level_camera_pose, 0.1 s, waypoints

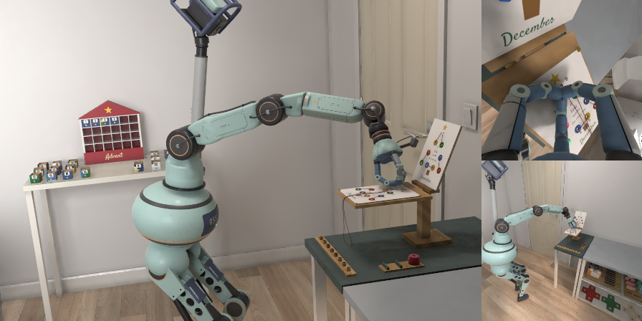R 450 521 1688, 14 79 -60, -76 -30 -57, 0, tips 0 -6 132, 7 2 132, -7 3 132. Base. Camera 1517, -2 24 97, 100 7 0
R612630672514579440424470443000t500500500i500500500m500500500 B500500500

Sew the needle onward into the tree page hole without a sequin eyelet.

R612630672513576437422469446000t500506495i489496491m511494492
